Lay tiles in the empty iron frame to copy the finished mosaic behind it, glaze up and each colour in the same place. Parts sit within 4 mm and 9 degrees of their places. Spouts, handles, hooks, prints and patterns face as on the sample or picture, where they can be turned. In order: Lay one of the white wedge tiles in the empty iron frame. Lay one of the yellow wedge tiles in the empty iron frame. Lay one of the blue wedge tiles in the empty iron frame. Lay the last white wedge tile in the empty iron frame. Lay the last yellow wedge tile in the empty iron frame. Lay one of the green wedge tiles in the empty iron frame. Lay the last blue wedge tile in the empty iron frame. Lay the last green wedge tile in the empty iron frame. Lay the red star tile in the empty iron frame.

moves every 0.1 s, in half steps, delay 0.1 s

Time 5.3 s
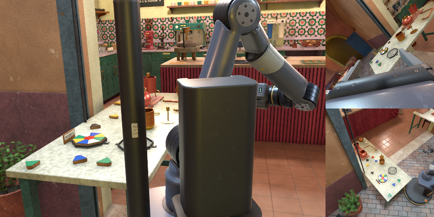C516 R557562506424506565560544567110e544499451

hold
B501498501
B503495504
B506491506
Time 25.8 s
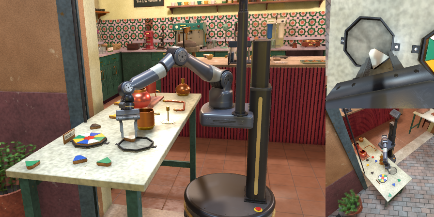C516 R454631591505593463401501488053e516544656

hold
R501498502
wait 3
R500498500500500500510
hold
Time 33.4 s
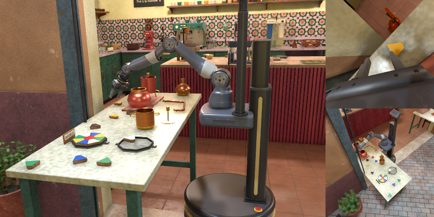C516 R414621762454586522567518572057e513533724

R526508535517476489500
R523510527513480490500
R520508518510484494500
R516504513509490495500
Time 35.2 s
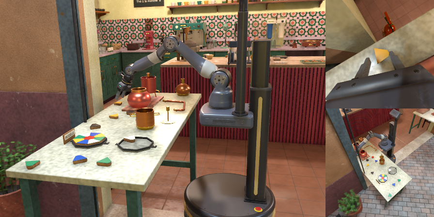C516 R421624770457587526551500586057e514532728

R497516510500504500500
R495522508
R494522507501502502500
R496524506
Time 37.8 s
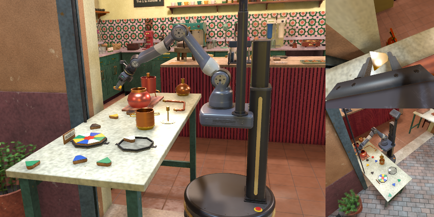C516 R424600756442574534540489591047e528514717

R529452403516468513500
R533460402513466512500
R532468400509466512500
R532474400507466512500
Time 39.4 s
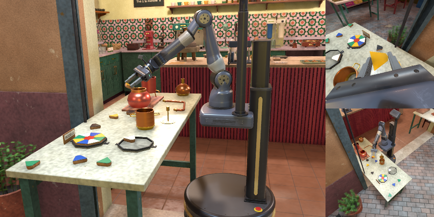C516 R448582670424551461443475579047e556497699

R527508414499462496500
R528510416500462496500
R526512419502462493500
R525514420503462492500
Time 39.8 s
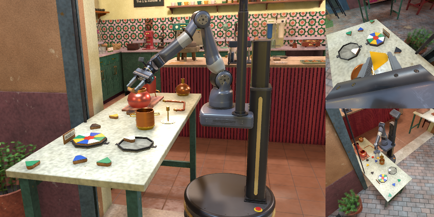C516 R454585651440554441422477559047e552499696

R525516422503462492500
R526518423503464492500
R526520423506464493500
R526522423508464493500
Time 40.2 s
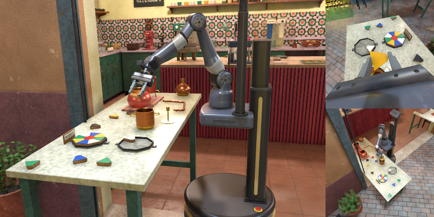C516 R459589632462559428408481533047e545503691

R525526426508464493500
R524530429510464494500
R524532429513464495500
R525534430513466495500
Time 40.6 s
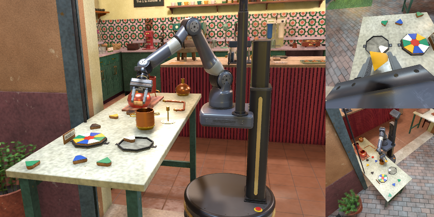C516 R464595615487566426401485505047e537509683

R525538430513466495500
R523544433516468496500
R522550436520468496500
R520556441521470498500
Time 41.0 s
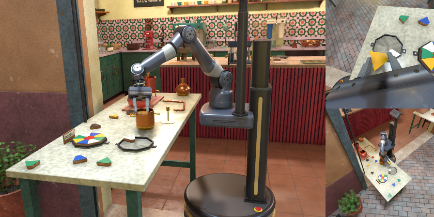C516 R469604599508574433403490478047e529518672

R518558448521472498500
R516554459519478499500
R512546470515484501500
R508532482511490500500
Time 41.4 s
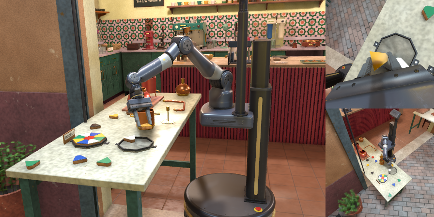C516 R472617587522583449410497457047e523532659

R503520490507494502500
R503508497
R502502499
R501498502500500500500
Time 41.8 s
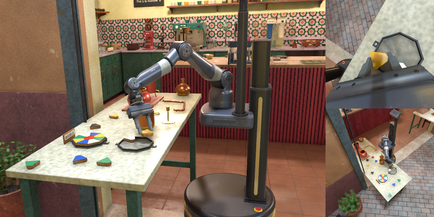C516 R473623584524587456412500452047e522537655

hold
R503498501
hold
hold
hold
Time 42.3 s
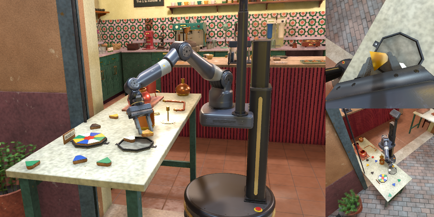C516 R473623584524587456412500452047e522537655

R501498502
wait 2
R496504501
R491510499
R492518501500502500500
R496520501
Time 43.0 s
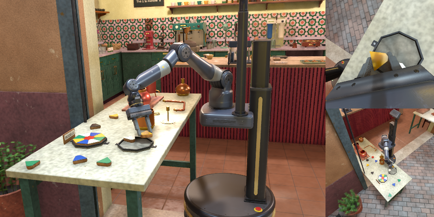C516 R472625583524587456412500452047e521539654

R500518500
R500516500
R501514502
R503512501
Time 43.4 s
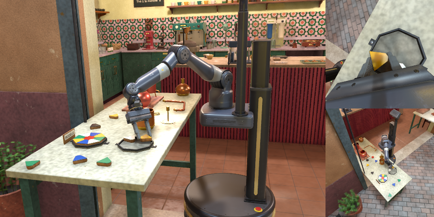C516 R471629583524587456412500452047e519542654

R503508501
hold
hold
hold
R503498501498500501510
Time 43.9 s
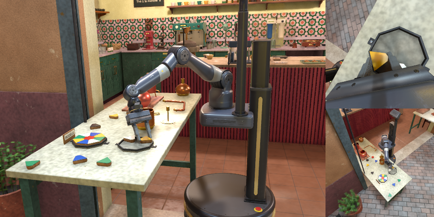C516 R471631583524587456412500452047e519543653

hold
hold
R501498502
R501492502500500500507
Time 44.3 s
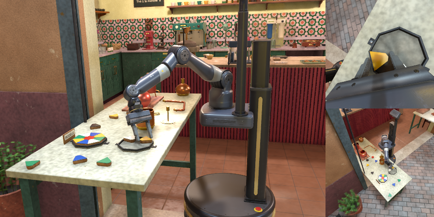C516 R471631583523586455412499452057e519542653

R501482502
R501464502499500503500
R501444504495500504500
R501424508489504504500
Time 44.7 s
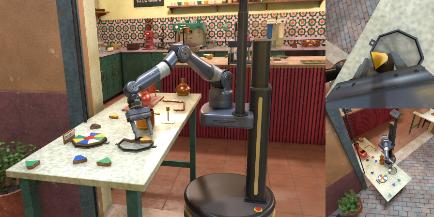C516 R471625583522586455412498452064e520540654

R500408517482508505500
R501400530478510504500
R500402543475512503500
R498408556474516504500
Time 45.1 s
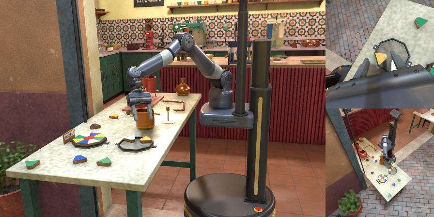C516 R471605588516580442410489459064e526526662

R497416570476522505500
R496430579479524502500
R495442588481526501500
R495456598481530501500
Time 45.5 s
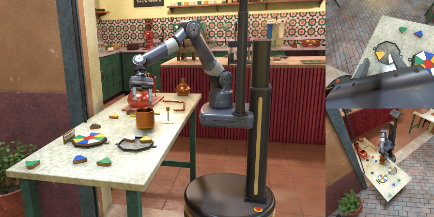C516 R470589604503568427405481478064e535512677

R497470602484532502500
R496486605487534501500
R496498605489534498500
R495510603490534495500
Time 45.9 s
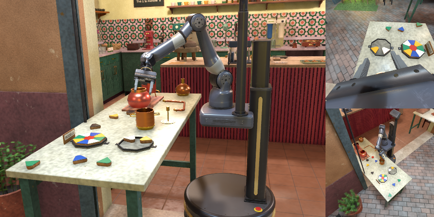C516 R469584627483559421402479505064e546503690

R495522598492536495500
R494536595495536493500
R495548592496536491500
R497560587496536491500
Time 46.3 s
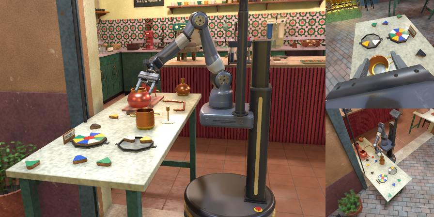C516 R468590649465556425407484532064e550500698

R497572581498534488500
R496580568499532486500
R496586557501528485500
R498584546503524486500
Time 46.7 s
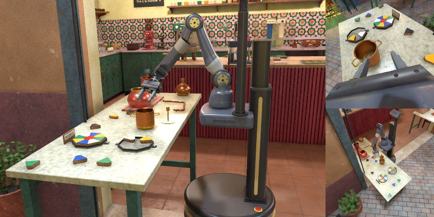C516 R467607666452558434417494555064e544502702

R499572530504518488500
R501554519503512490500
R502534510502506495500
R502518506501504497500
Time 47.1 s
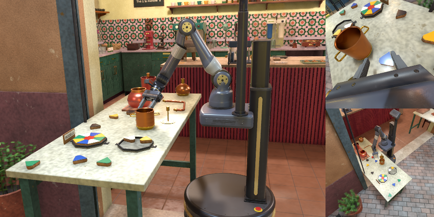C516 R467621672450564441423500564064e534508704

hold
R501500502
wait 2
R502498499
hold
R498504501
R494512502
